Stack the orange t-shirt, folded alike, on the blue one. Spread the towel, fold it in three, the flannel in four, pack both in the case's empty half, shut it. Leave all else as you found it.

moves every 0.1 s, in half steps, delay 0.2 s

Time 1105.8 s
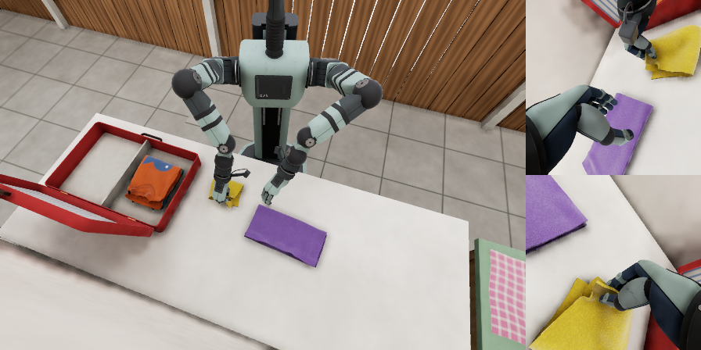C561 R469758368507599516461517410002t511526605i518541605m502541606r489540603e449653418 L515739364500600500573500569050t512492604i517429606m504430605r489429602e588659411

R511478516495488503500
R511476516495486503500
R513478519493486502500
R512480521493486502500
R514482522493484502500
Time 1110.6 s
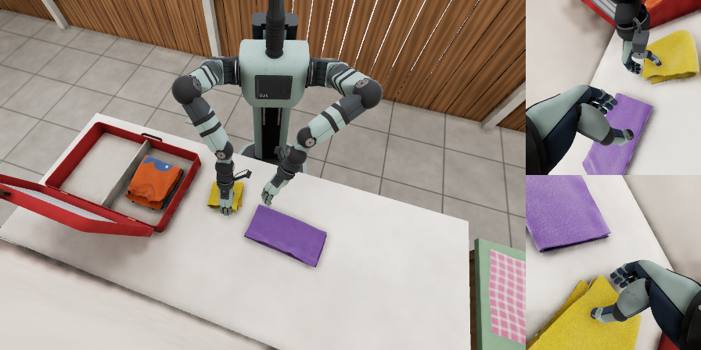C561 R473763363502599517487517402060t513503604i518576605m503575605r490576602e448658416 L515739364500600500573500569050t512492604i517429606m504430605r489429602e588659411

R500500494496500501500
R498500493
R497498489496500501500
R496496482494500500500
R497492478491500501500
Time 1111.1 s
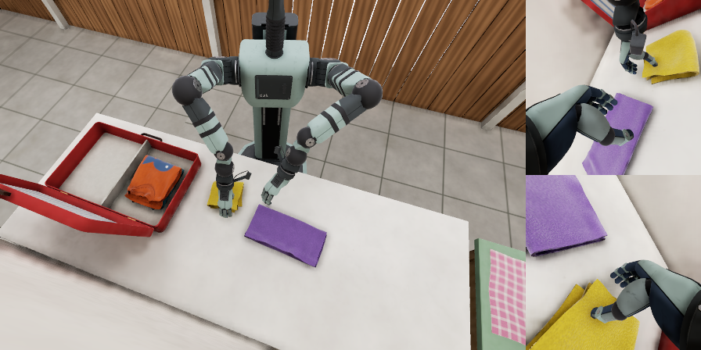C561 R473763361502599514487514402060t513503604i518576605m503576605r490576602e448658415 L515739364500600500573500569050t512492604i517429606m504430605r489429602e588659411

R498490476491500501500
R501488484491500501500
R503486492493500502500
R505482497494498500500
R506478500494496500500
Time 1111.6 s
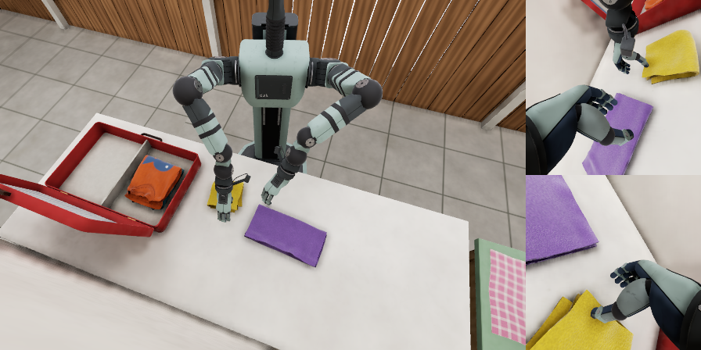C561 R472760355501600507487507401060t513503604i518576605m503576605r490576602e449658415 L515739364500600500573500569050t512492604i517429606m504430605r489429602e588659411

R506476502494494500500
R508474503496492501500
R508470501496490501500
R509468503496488501500
R508468503496488501500
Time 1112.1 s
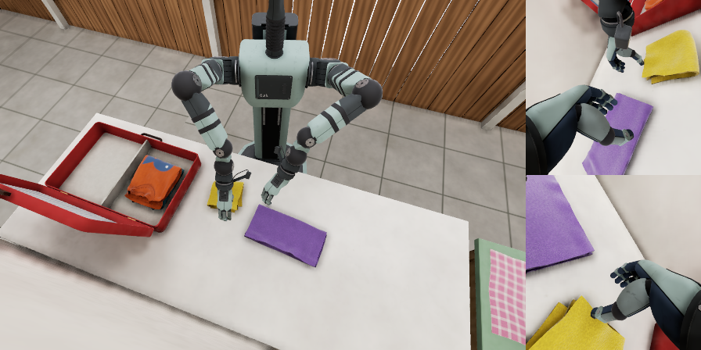C561 R474754354500600502492502400060t513503604i518576605m503576605r490576602e448653418 L515739364500600500573500569050t512492604i517429606m504430605r489429602e588659411

R508470503498490499500
R507476504500492500500
R505482504500492500500
hold
hold
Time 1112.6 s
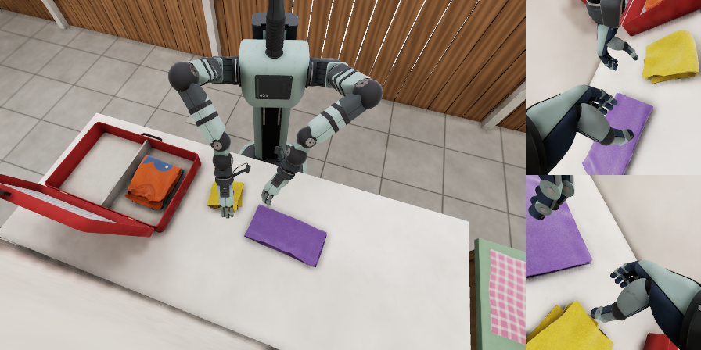C561 R476746355500600500501500400060t513503604i518576605m503576605r490576602e447649422 L515739364500600500573500569050t512492604i517429606m504430605r489429602e588659411

hold
B502503498
R501500503 B508511493
B517523485
B526534478
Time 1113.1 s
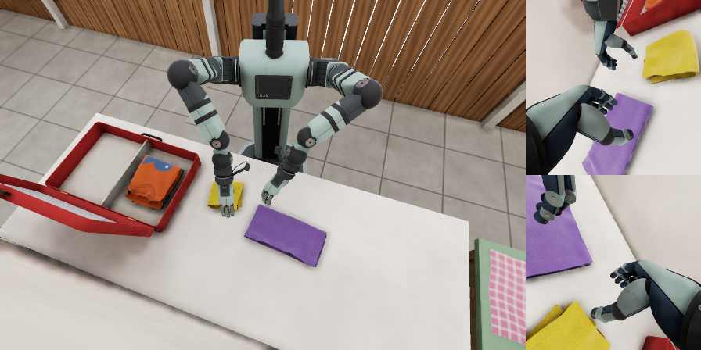C561 R476745354500600500502500400060t513503604i518576605m503576605r490576602e448649421 L515739363500600500573500568050t512492604i517429606m504430605r489429602e589659409

B532543473
B536548470
B538549468
B536546470
B531541473
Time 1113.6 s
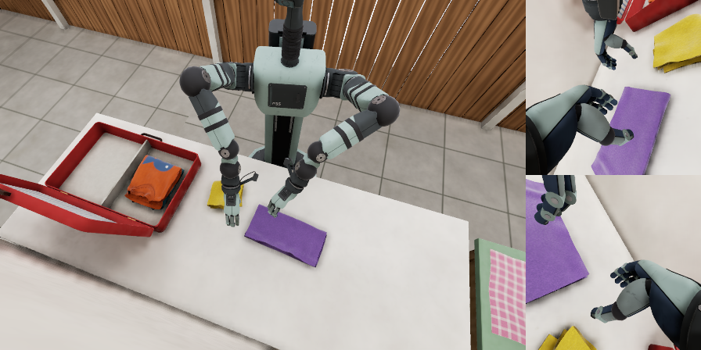C561 R483745342500600500493500400060t513503604i518576605m503576605r490576602e461649411 L523739348500600500579500562050t512492604i517429606m504430605r489429602e601659385

B524533479
B516521486
B507509494
hold
hold
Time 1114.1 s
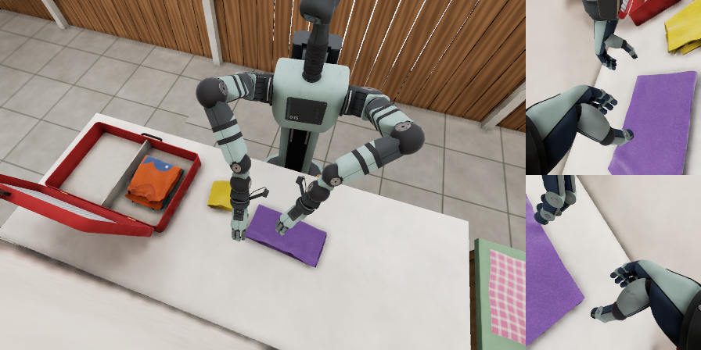C561 R488745331500600500485500401060t513503604i518576605m503576605r490576602e470649403 L529739333500600500583500555050t512492604i517429606m504430605r489429602e608659368

hold
hold
hold
hold
hold
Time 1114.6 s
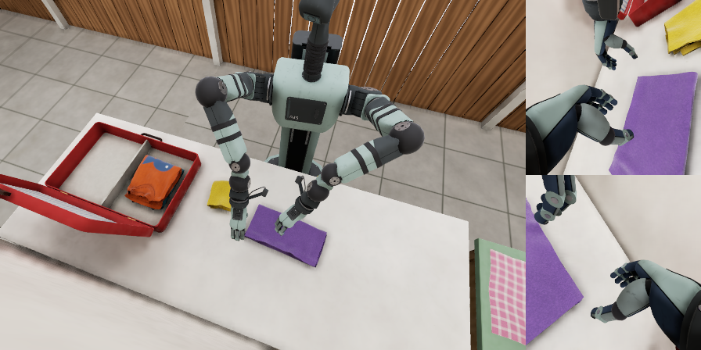C561 R488745332500600500485500401060t513503604i518576605m503576605r490576602e470649403 L528739334500600500583500555050t512492604i517429606m504430605r489429602e607659368

R504500501t500502500i500496500m500498500r500498500 L509500492501490498500
R509502499503498499500t500505500i500494500m500495500r500495500 L519502481501480498500
R515504499504496499500t500506500i500495500m500498500 L527506471503472499500
R517506499506496500500t500501500r500499500 L532510467503468497500
R518508498506496500500t500501500m500499500r500499500 L532512467504466495500
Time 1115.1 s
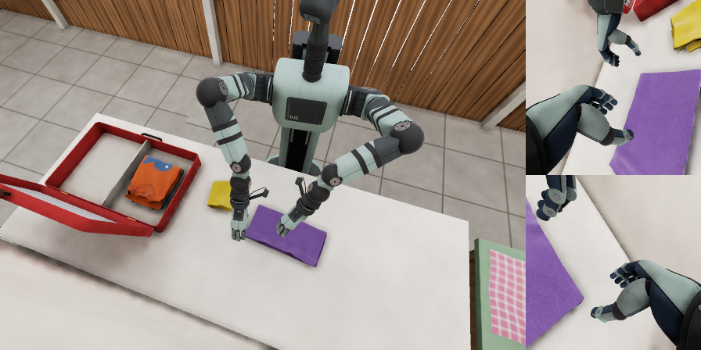C561 R489745332501600501486501401054t513505604i518572605m503573605r490573602e471649403 L530739331501600500578499563050t512492604i517429606m504430605r489429602e607658369

R518510498504496499500m500498500 L528514467504466495500
R517512499504496499500t500501500 L525518468505466497500
R515512499506496500500 L525522468505468497500
R516514497506496500500 L523524470505470497500
R518516498506496500500 L520524471505470497500
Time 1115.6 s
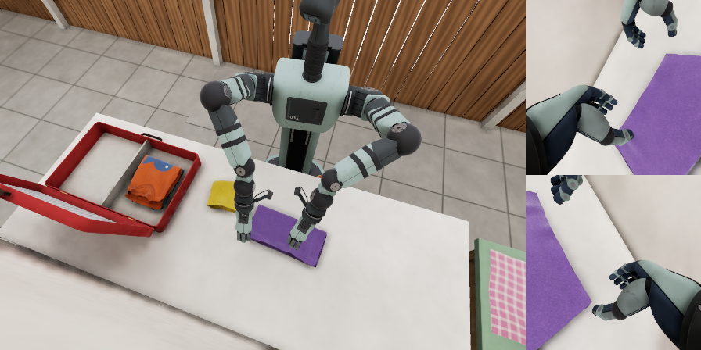C561 R493748331501600506490506401051t513507604i518571605m503571605r490571602e474651400 L538743322503600506556494583050t512492604i517429606m504430605r489429602e604660368

R518516498506496500500 L517524474505472497500
R517518499507496498500 L517526474505472497500
R518522498507496498500 L515532473508472496500
R518526498506494500500 L513538473508470496500
R516532497506494500500 L508544475507474498500
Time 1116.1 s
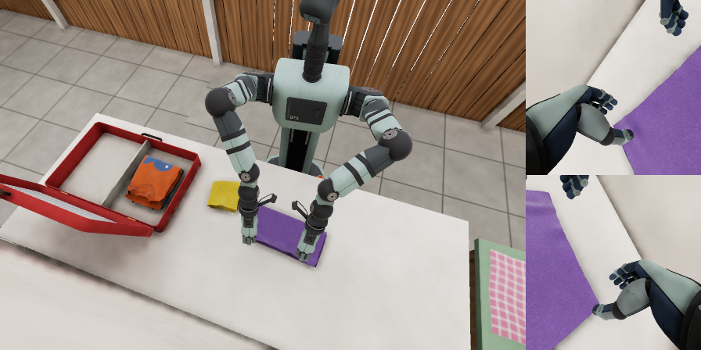C561 R497752330501599512493513401051t513508604i518571605m503571605r490571602e477654396 L543749315503599512532488594050t512492604i517429606m504430605r489429602e599665365

R513536500506496500500 L508548482504480499500
R508538503 L505546491
R503536503 L503540499
R501532504 L501532504
R501526504 L501524504
